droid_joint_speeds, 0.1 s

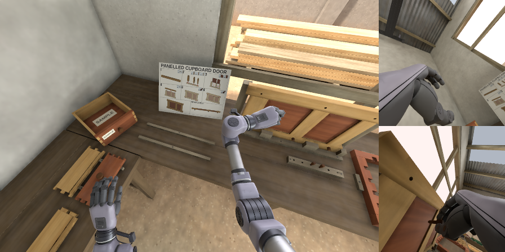R joints 37 -3 56 -94 -81 96, 636 -407 240, 23 -80 -56, -1 -58 82, 8, tips 15 36 124, 21 59 125, 5 58 125, -12 43 56, -28 40 50. L joints -32 -3 116 -4 33 2, 398 259 172, 98 0 -17, -17 0 -98, 62, tips 15 -8 124, 24 -85 125, 5 -86 125, -14 -86 122, -36 -86 109. Torso joints 428. Base. Head -3 54. Camera 233 -4 752, 59 -3 -81, -5 -100 0

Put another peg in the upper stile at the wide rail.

[0.12, -0.14, -0.25, -0.57, 0.08, 0.88, 1.00, 0.000, 0.000, 0.000, 0.000, 0.000, 0.000, 0.000, 0.000, 0.000, 0.000, 0.000, 0.000, 0.000, 0.000, 0.000, 0.00, 0.00, 0.00, 0.00, 0.00, 0.00, 0.36, 0.000, 0.000, 0.000, 0.000, 0.000, 0.000, 0.000, 0.000, 0.000, 0.000, 0.000, 0.000, 0.000, 0.000, 0.000, 0.000, 0.000, 0.000, 0.00, 0.00, 0.00]
